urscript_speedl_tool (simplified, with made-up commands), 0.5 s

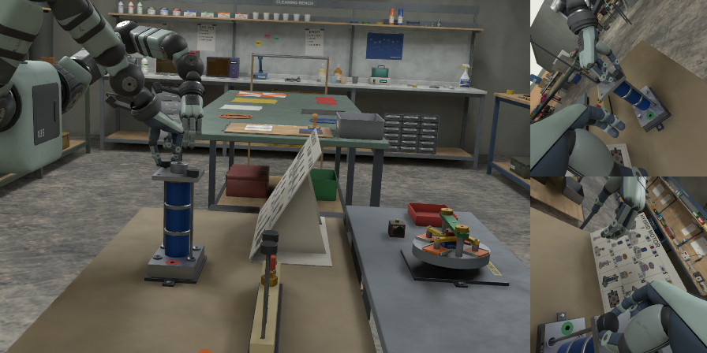R -206 265 1356, 0 100 0, 81 0 59, 10, tips 12 24 104, 14 55 105, 5 38 53, -8 36 47. L -181 251 1539, 0 100 0, -21 0 98, 52, tips 12 -7 105, 20 -71 105, 5 -71 105, -9 -34 55. Base. Camera 502, 1 21 98, 100 -4 0

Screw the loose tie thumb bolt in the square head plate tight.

right: speedl(in_tool([0.002, 0.001, 0.000, 0.00, 0.00, 1.88]), a=5)
right: rq_move(255)
right: set_thumb([0.000, 0.000, 0.000])
right: set_index([0.000, 0.000, 0.000])
right: set_middle([0.000, 0.000, 0.000])
right: set_ring([0.000, 0.000, 0.000])
left: speedl(in_tool([0.000, 0.002, 0.000, 0.00, 0.00, 0.00]), a=5)
left: rq_move(91)
left: set_thumb([0.000, 0.000, 0.000])
left: set_index([0.000, 0.000, 0.000])
left: set_middle([0.000, 0.000, 0.000])
left: set_ring([0.000, 0.000, 0.000])
set_base([0.000, 0.000, 0.000])
